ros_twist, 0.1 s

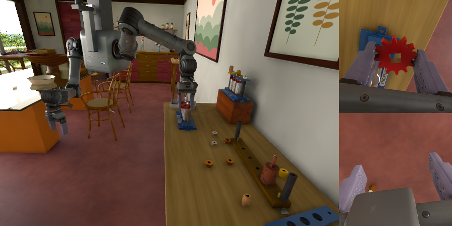R 462 42 784, 0 0 -100, 0 -100 0, 94. L 154 698 972, 0 0 -100, 55 -84 0, 55. Base. Camera 984 996 1303, -83 -39 -40, -44 90 4

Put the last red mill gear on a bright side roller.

right_twist: {linear: {x: 0.000, y: 0.000, z: 0.000}, angular: {x: 0.00, y: 0.00, z: 0.00}}
right_gripper: {position: 0.094}
left_twist: {linear: {x: -0.215, y: -0.052, z: 0.084}, angular: {x: 0.02, y: -0.02, z: -0.66}}
left_gripper: {position: 0.043}
cmd_vel: {linear: {x: 0.000, y: 0.000}, angular: {z: 0.00}}
